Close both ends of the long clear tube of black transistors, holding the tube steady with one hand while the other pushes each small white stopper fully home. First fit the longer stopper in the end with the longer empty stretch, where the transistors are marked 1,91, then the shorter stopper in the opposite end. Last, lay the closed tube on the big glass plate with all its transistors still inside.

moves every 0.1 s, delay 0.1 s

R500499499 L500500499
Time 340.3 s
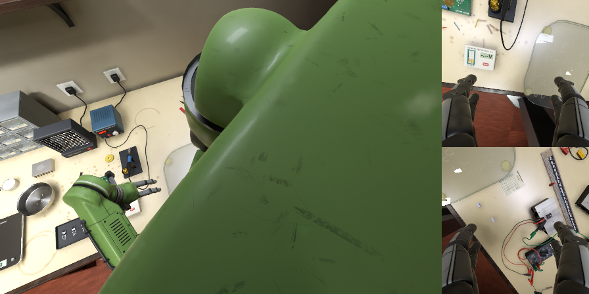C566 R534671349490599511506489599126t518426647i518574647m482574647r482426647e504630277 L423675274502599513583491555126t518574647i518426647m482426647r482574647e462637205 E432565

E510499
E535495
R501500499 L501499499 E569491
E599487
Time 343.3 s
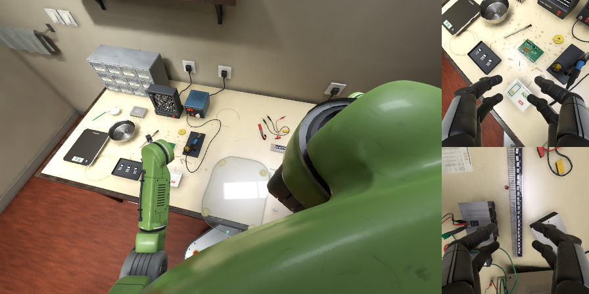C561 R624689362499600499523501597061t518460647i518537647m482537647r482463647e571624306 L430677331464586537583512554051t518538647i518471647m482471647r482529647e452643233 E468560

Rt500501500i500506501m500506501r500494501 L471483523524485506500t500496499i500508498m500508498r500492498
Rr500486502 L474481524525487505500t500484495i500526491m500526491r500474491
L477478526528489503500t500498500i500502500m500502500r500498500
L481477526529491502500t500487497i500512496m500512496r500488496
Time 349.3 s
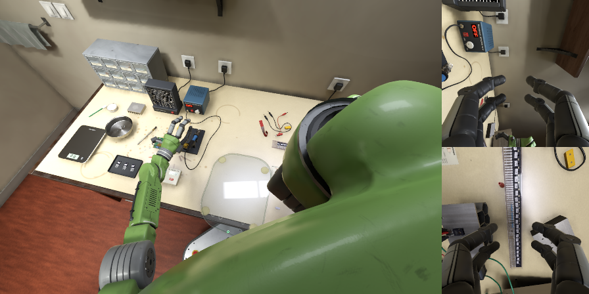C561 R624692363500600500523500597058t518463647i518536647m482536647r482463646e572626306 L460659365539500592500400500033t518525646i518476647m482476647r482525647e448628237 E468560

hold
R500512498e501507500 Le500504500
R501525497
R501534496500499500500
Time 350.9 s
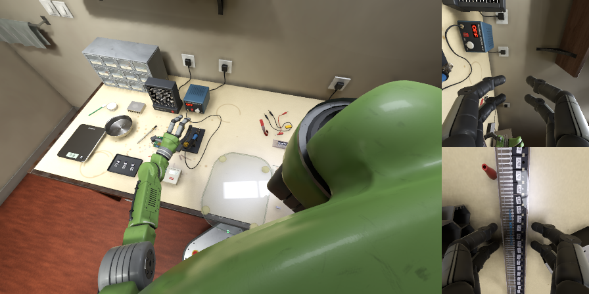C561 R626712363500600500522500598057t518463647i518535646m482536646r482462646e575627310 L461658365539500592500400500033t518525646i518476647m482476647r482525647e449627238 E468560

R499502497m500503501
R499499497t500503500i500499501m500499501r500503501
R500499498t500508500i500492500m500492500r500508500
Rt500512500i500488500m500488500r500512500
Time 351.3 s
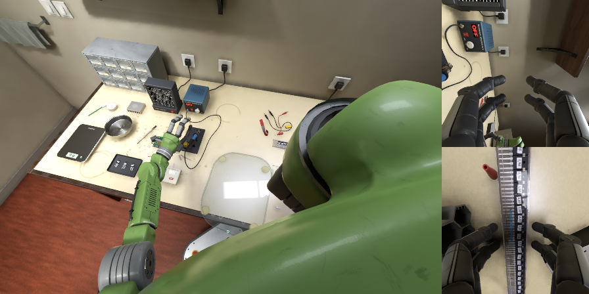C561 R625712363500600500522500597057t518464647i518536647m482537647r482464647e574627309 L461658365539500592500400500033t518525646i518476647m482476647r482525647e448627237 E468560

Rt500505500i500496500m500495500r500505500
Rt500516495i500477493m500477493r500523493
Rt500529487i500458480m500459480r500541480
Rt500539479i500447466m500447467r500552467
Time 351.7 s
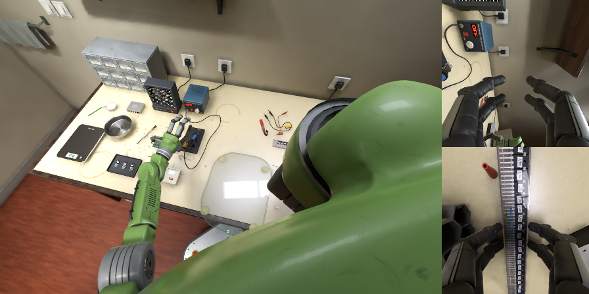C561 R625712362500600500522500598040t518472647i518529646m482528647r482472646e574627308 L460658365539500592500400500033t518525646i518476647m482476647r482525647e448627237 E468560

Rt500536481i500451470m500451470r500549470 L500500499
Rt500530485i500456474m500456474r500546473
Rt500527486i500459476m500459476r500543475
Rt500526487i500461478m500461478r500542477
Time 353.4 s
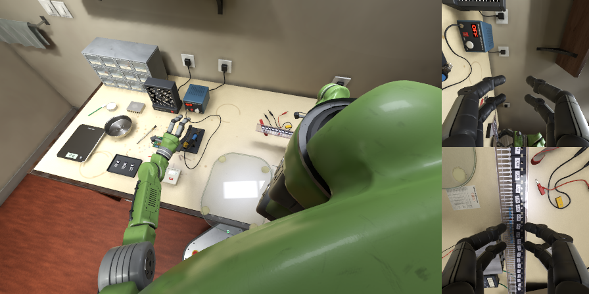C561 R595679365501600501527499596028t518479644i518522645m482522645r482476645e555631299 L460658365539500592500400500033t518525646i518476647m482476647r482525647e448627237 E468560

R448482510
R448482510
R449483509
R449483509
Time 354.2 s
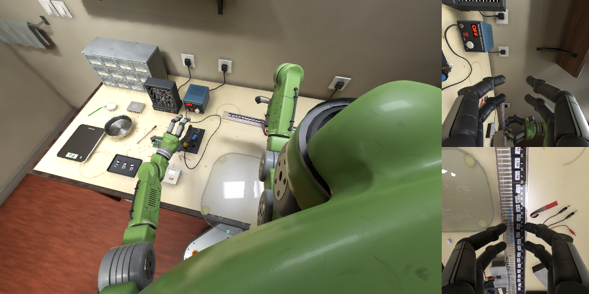C561 R552666373501600500527500596028t518479644i518522645m482522645r482476645e541628300 L460658365539500592500400500033t518525646i518476647m482476647r482525647e448627237 E468560

R448491510500501501500
R448493509
R448493509t500519492i500469485m500469485r500533485
R447494509501501500500
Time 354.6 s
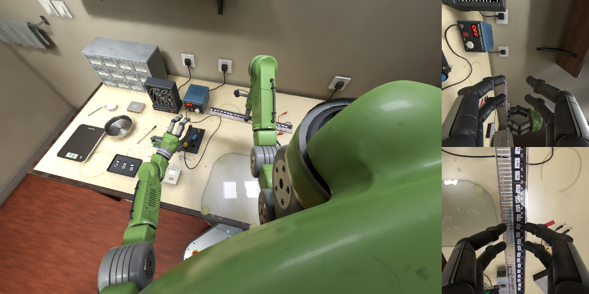C561 R531662377500600500528500596028t518479644i518522645m482522645r482476645e534626305 L461658365539500592500400500033t518525646i518476647m482476647r482525647e449627237 E468560

R447494509
R448494509
R448493509500501501500
R450493509 L501500500
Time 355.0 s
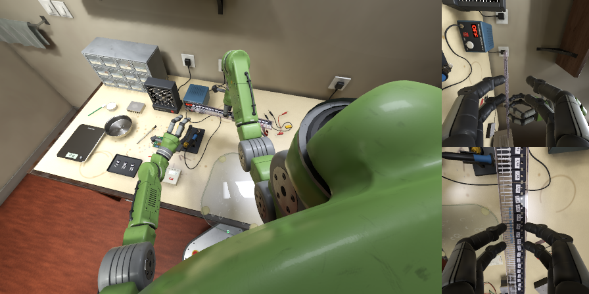C561 R509661381501600500529500596028t518479644i518522645m482522645r482476645e525625311 L461658364539500592500400500033t518525646i518476647m482476647r482525647e449627237 E468560

R458494507 L505503509
R469496505501500501500 L509506519
R484497502 L512507527
R495497500 L513509530
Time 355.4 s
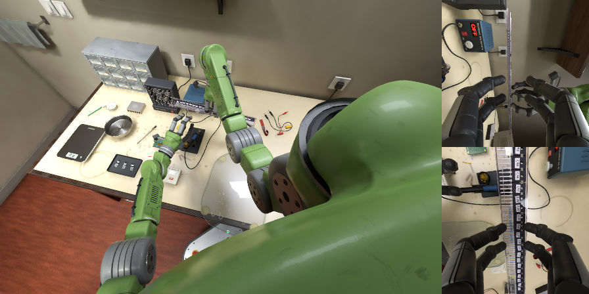C561 R491659384501600499530500595028t518479644i518522645m482522645r482476645e517622317 L463659369539499592500400499033t518525646i518476647m482476647r482525647e449628241 E468560

R500498499 L515506531
L514504529
L512501526
L509500521
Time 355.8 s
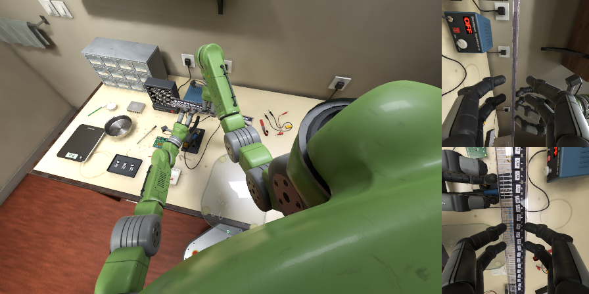C561 R490659384500600500530500595028t518479644i518522645m482522645r482476645e516622317 L468662382539499592500400499033t518525646i518476647m482476647r482525647e449628255 E468560

L508498517
L507499513
L504498508
hold
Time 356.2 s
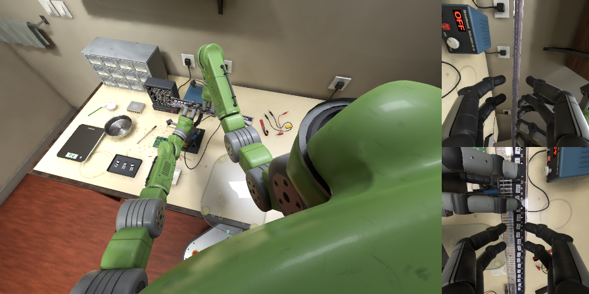C561 R490659384500600500530500595028t518479644i518522645m482522645r482476645e517623317 L472662390539499592500400499033t518525646i518476647m482476647r482525647e450626264 E468560

hold
hold
hold
hold
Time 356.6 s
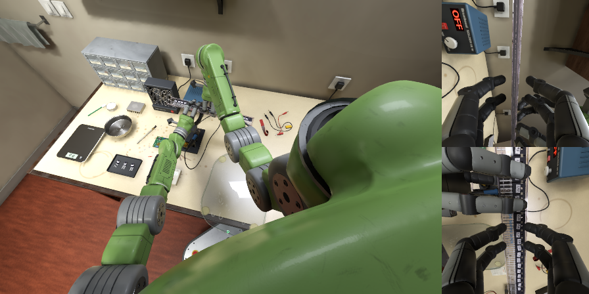C561 R490659384500600500530500595028t518479644i518522645m482522645r482476645e516623317 L472662391539500592500400500033t518525646i518476647m482476647r482525647e451626265 E468560

L500500498
hold
hold
L500498498500500500500
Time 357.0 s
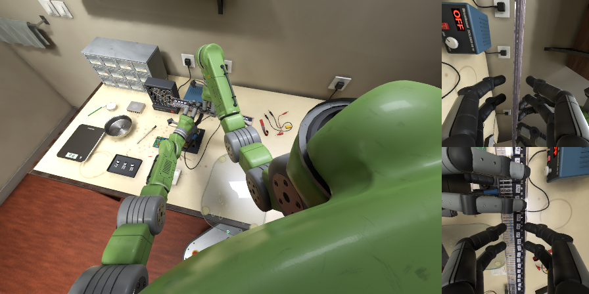C561 R490659384500600500530500595028t518479644i518522645m482522645r482476645e516623317 L472663391539500592500400500033t518525646i518476647m482476647r482525647e451626265 E468560

hold
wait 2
L499499498t500498500i500503500m500503500r500497500
Lt500495500i500505500m500505500r500495500
hold
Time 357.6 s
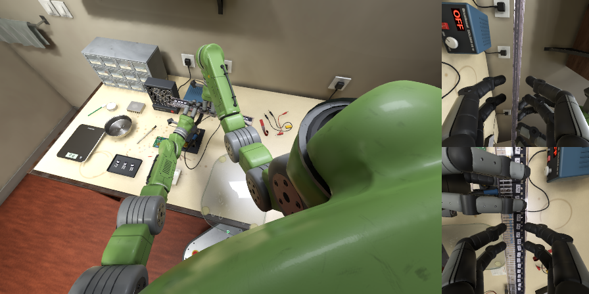C561 R490659384500600500530500595028t518479644i518522645m482522645r482476645e516623317 L472662391539500592500400500031t518524646i518477647m482477647r482523647e451626265 E468560

Lt500496500i500505500m500505500r500495500
L500499498t500496500i500505500m500505500r500495500
Lt500496500i500505500m500505500r500495500
Lt500496500i500505500m500505500r500495500
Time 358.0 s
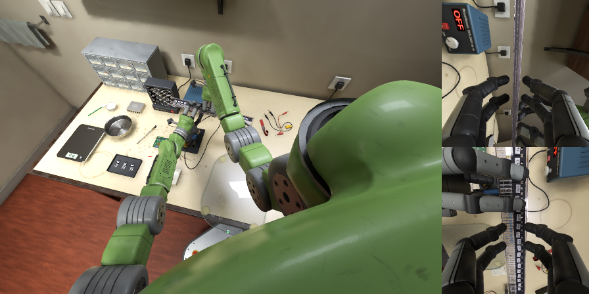C561 R490659384500600500530500595028t518479644i518522645m482522645r482476645e516622317 L472663391539500592500400500019t518518646i518483647m482483647r482517647e451626265 E468560

Lt500496500i500505500m500505500r500495500
Lt500496500i500505500m500505500r500495500
Lt500496500i500505500m500505500r500495500
Lt500496500i500505500m500505500r500495500
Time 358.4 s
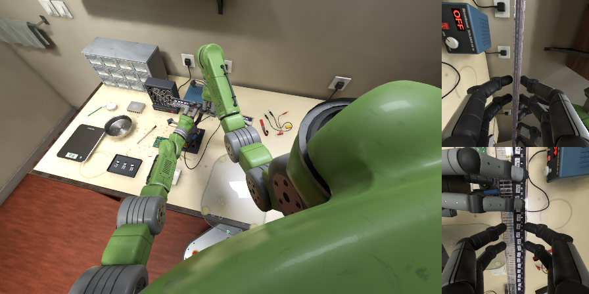C561 R490659384500600500530500595028t518479644i518522645m482522645r482476645e516622317 L472663391539500592500400500008t518512646i518489647m482489647r482512647e451626265 E468560

Lt500496500i500502500m500501500r500499500
Lt500494497i500511495m500511495r500489495
Lt500479488i500531481m500531481r500469481
Lt500468478i500546463m500546463r500454464
Lt500465474i500548457m500549457r500452457
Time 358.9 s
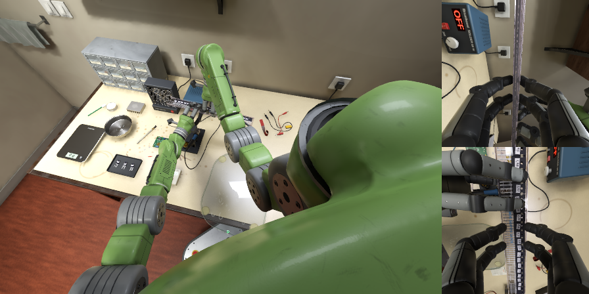C561 R490659384500600500530500595028t518479644i518522645m482522645r482476645e516623317 L472663391539500592500400500003t518510646i518491646m482490646r482510646e451626265 E468560

Ri500470486m500470486 Lt500466475i500548458m500548458r500453458
Rt500511496i500479491m500479491r500524491 Lr500453459
Rt500496501i500498499m500498499r500506498 Lt500467476
Rt500474508i500514502m500514502r500494500 Lr500453460
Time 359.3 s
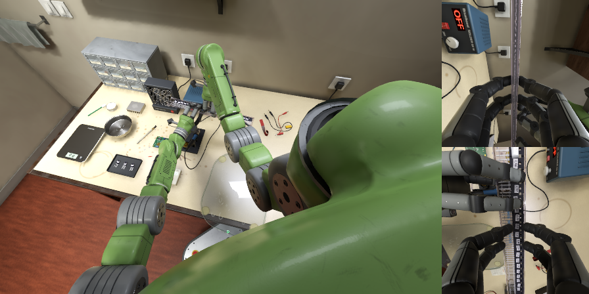C561 R490659385500600500530500595011t518492639i518519645m482519644r482473646e516622317 L472663391539500592500400500001t518508645i518491646m482491646r482508645e451626264 E468560

Rt500477506i500517502m500516502r500492500
Ri500515502m500515502r500489501
Ri500507501m500506501r500495501
Ri500501500
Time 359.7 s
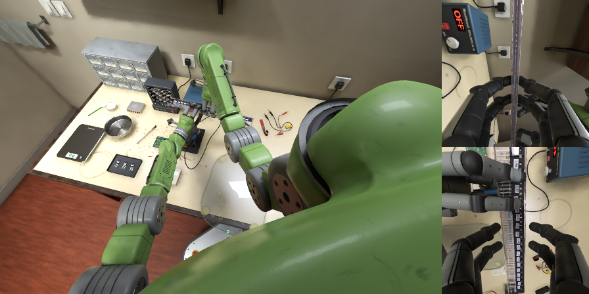C561 R490659385500600500530500595051t518467647i518533647m482533646r482467646e516622317 L472663391539500592500400500001t518508645i518491646m482491646r482508645e451626265 E468560

R500500498
R500504498
R500507499
R500505499
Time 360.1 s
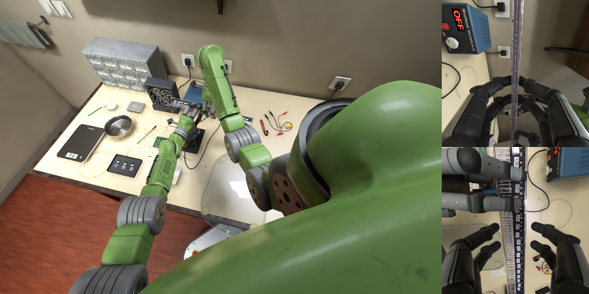C561 R490660384500600500530500595053t518466647i518535647m482535647r482465647e517623317 L472663391539500592500400500001t518508645i518491646m482491646r482508645e451626265 E468560

R500501498
hold
hold
hold
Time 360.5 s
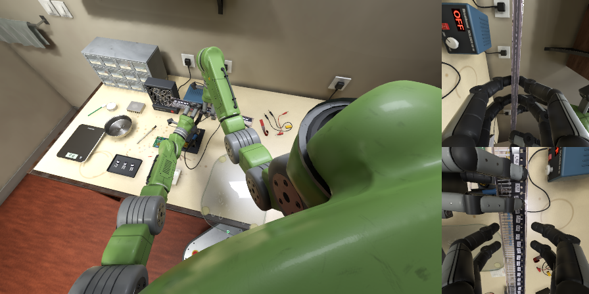C561 R490661384500600500530500595053t518466647i518535647m482535647r482465647e517624316 L472663391539500592500400500001t518508645i518491646m482491646r482508645e451626265 E468560

Rt500506500i500494500m500494500r500506500
Rt500511500i500489500m500489500r500512500
Rt500511500i500488500m500488500r500512500
Rt500510497i500486496m500485496r500515495
Rt500525489i500467485m500466484r500535484
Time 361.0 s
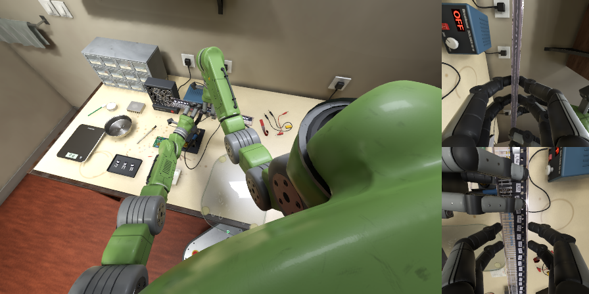C561 R490661384500600500530500595041t518471648i518528647m482529647r482471648e517624316 L472663391539500592500400500001t518508645i518491646m482491646r482508645e451626265 E468560

Rt500538480i500451470m500450469r500551468
Rt500538480i500451470m500450469r500551468
hold
Rr500550469
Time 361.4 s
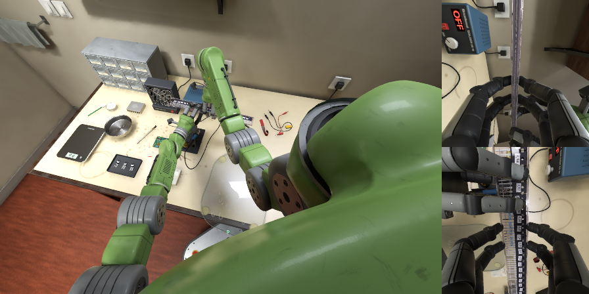C561 R490661384500600500530500595037t518473646i518526646m482527646r482473646e517624316 L472662391539500592500400500001t518508645i518491646m482491646r482508645e451626265 E468560

hold
R500498499
Lt500482490i500529483m500529483r500472484
Lt500501500i500501500m500501500r500499500
Li500499500m500499500r500501500
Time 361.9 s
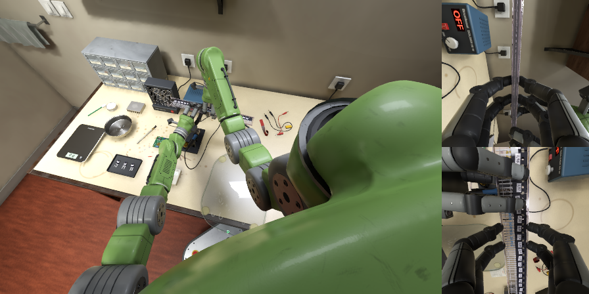C561 R490661384500600500530500595037t518473646i518526646m482527646r482474646e517624316 L472662391539500592500400500002t518509645i518491646m482491646r482509646e451626265 E468560

Lt500501500i500499500m500499500
Lt500501499i500499499m500499499r500501499
Lt500502499i500499499m500499499r500501499
Lt500510501i500490500m500490500r500510500
Lt500516501i500484500m500484500r500516500
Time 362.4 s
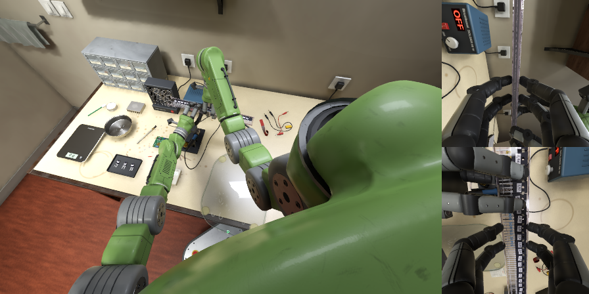C561 R490661384500600500530500595037t518473646i518526646m482527646r482474646e517624316 L472663391539500592500400500009t518513645i518488646m482488646r482512646e451626265 E468560

Lt500513502r500515501
Li500491500
hold
Lt500501500
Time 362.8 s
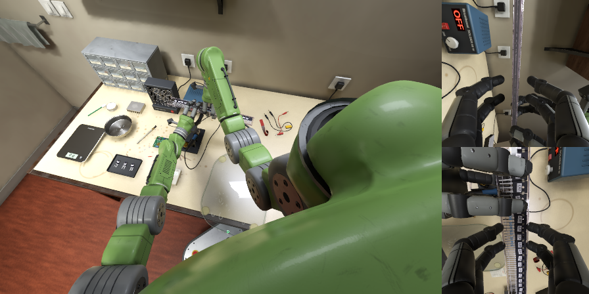C561 R490661385500600500530500595037t518473646i518526646m482527646r482474646e517624316 L472663391539500592500400500038t518527647i518473646m482473646r482527646e451626265 E468560

L497498492
L492498480
L489500465501502501500
L490502450504504503500
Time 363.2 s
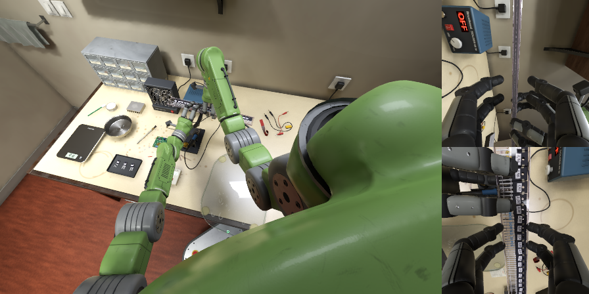C561 R490661384500600500530500595037t518473646i518526646m482527646r482474646e517624316 L470663386539500592500400500039t518528647i518472646m482472646r482528647e450627260 E468560

L498506445508508507500
L511510451512513510500
L521512459514516512500
L525513464514516512500
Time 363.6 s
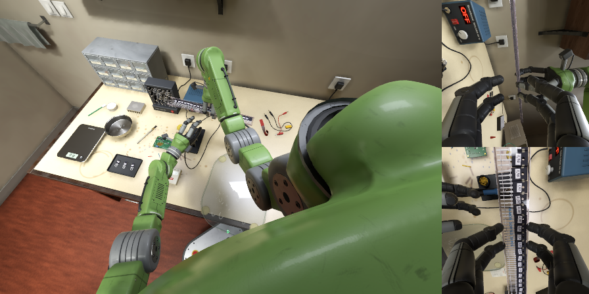C561 R490661385500600500530500595037t518473646i518526646m482527646r482474646e517624317 L472666366551495586511401488040t518528647i518472646m482472646r482528647e449632245 E468560

L526513465514516512500e499506498
L526512465514517513500
R501498498500498500500 L526512463514517513500
R503498499500495500500 L526512463514517513500
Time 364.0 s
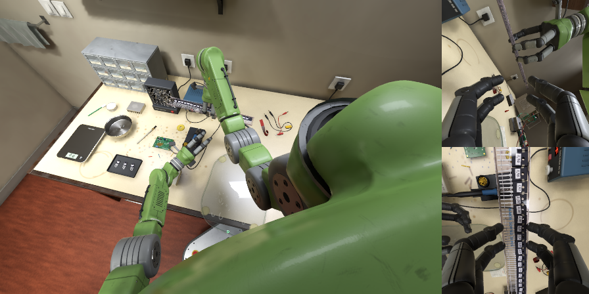C561 R490661385500600500530500595037t518473645i518526646m482527646r482474646e517624316 L483671351570492571524409466040t518528647i518472646m482472646r482528647e449636241 E468560

R504498501500492500500 L527512464514517513500
R504498502501490500500 L527512465514517513500
R505498502501490500500 L527512465514517512500
R505498502500490500500 L526512465514517512500
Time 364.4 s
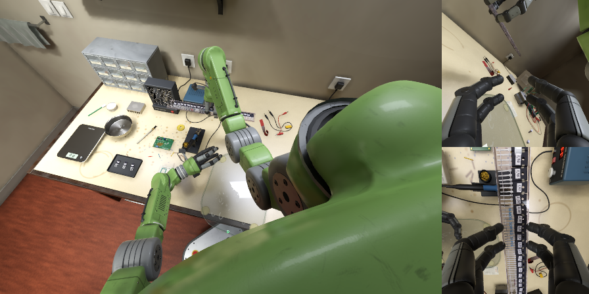C561 R491661386500600500518500598037t518473645i518526646m482527646r482474646e517624317 L495677336585495552529422444040t518528647i518472646m482472646r482528647e449638240 E468560

R505497501500490500500 L526511465514516513500
R505497501500490500500 L527512464514516513500
R505498501500490500500 L527511465514517513500
R505497502500490500500 L528511465513517513500
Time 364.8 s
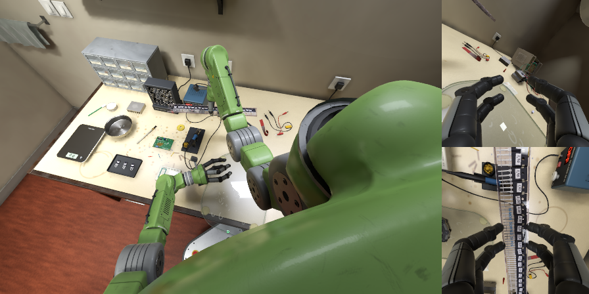C561 R494661387500600500504500600037t518473645i518526646m482527646r482474646e518623318 L507682322595504531527441424040t518528647i518472646m482472646r482528647e451639237 E468560

R504498502500490500500 L530508469513516512500
R505498501500490500500 L535506472513516512500
R505498501501491500500 L540503477514516513500
R505497501501492500500 L544502480514516513500
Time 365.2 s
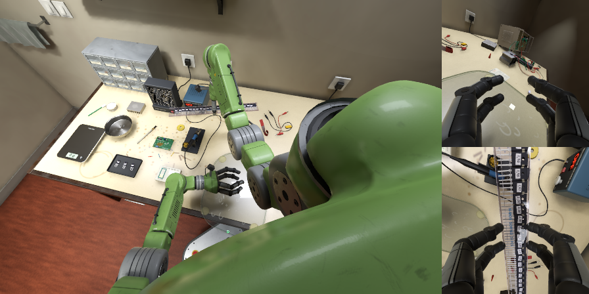C561 R496661388500600500489500599037t518473645i518526646m482527646r482474646e519622319 L520686309598518510517461410040t518528647i518472646m482472646r482528647e454639234 E468560

R503497501500493500500 L547500481513516513500
R501498500 L548499482513516513500
L548499483513516513500e518491512
L548499482514516512500e520490513
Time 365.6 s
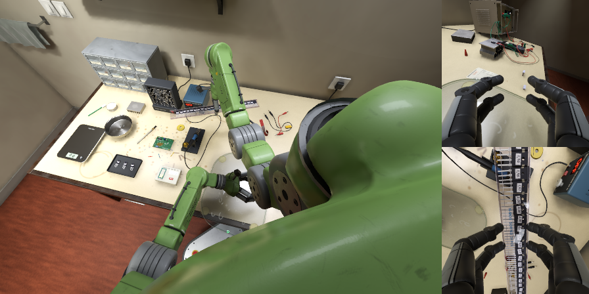C561 R497661389500600500482500598037t518473645i518526646m482527646r482474646e519621319 L540688302593536493501481402040t518528647i518472646m482472646r482528647e459638236 E468560

L551500481513515512500e524490513
L555503480512514512500e529491514
Rt500536482i500451469m500450469r500549470 L558505481510511510500e533489515
L560508482506507506500
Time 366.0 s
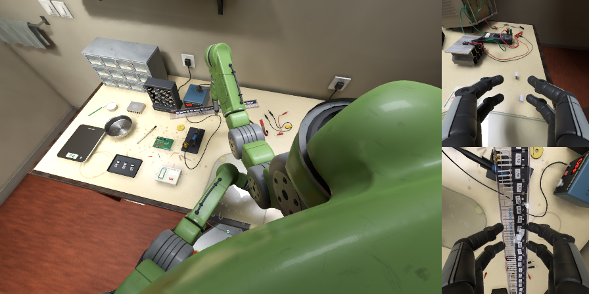C561 R496661389500600500482500598037t518473646i518526646m482527646r482474646e519621319 L562689294583554483481497402040t518528647i518472646m482472646r482528647e469634242 E468560

L553509485
L540508489501500501500
L524506493
L509502496
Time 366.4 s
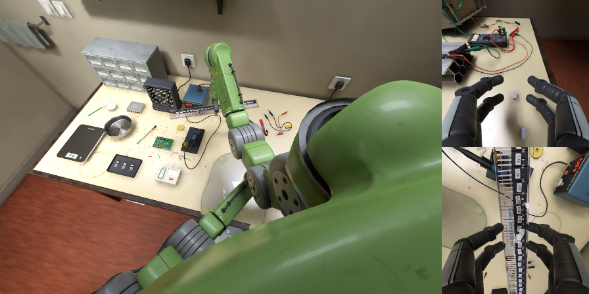C561 R496661389500600500482500598037t519473646i518526646m482527646r482474646e518621319 L581693289579558481477500403040t518528647i518472646m482472646r482528647e481630247 E468560

L501500498
hold
hold
hold
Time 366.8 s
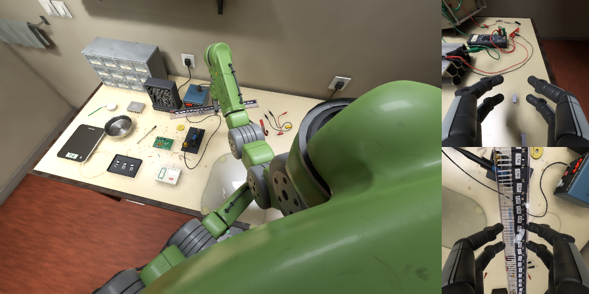C561 R496661389500600500482500598037t519473646i518526646m482527646r482474646e519621319 L583693289580558481477500403040t518528647i518472646m482472646r482528647e484629248 E468560

hold
L500500500
hold
hold
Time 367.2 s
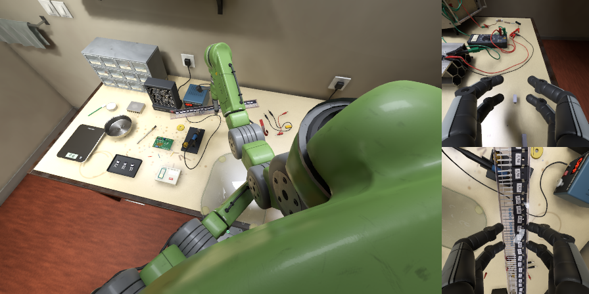C561 R496661389500600500482500598037t519473646i518526646m482527646r482474646e519621319 L583693289580558482477500403040t518528647i518472646m482472646r482528647e484629248 E468560

hold
L503508498t500497500i500502500m500502500r500497500
L506516497t500495500i500507500m500508500r500495500
L507518497t500495500i500509500m500509500
